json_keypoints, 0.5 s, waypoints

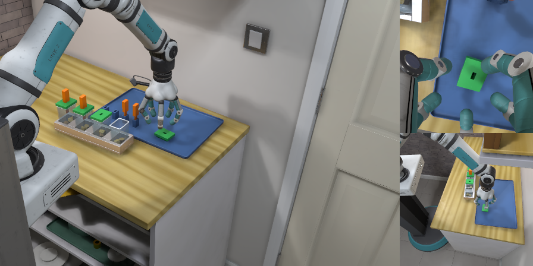R 613 -116 85, -1 0 -100, 67 -74 -1, 64, tips 0 -40 146, 39 -13 146, 23 32 146, -23 32 147, -39 -13 146. Base. Camera -540 -638 894, 79 26 -56, 36 -93 8
{"arm": {"points": [614.7, -115.5, 204.7, 585.4, -84.5, 85.0, 641.3, -146.9, 84.4], "thumb": [0.0, -40.3, 146.4], "index": [38.9, -12.7, 146.3], "middle": [23.4, 32.2, 146.1], "ring": [-23.1, 32.1, 146.5], "little": [-38.7, -12.8, 146.5]}, "base": [0.0, 0.0, 0.000]}

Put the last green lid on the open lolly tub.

{"arm": {"points": [623.3, -126.2, 181.7, 593.8, -93.9, 61.7, 652.1, -159.0, 61.6], "thumb": [0.0, -41.8, 146.3], "index": [40.6, -12.7, 146.6], "middle": [24.4, 33.8, 146.0], "ring": [-24.4, 33.9, 146.5], "little": [-39.7, -12.9, 146.4]}, "base": [-0.6, 0.7, 0.000]}
